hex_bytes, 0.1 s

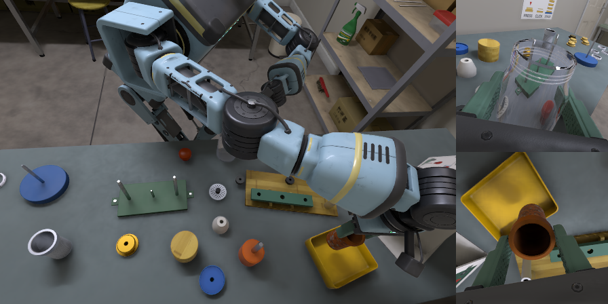R 348 483 128, -1 100 0, -100 -1 1, 52. L 68 512 406, -68 15 -72, -72 0 69, 66. Base. Camera 638, 11 83 55, 99 -13 0

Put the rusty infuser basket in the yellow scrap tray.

8067FD81280080080091A8008008008008008007EF800800800
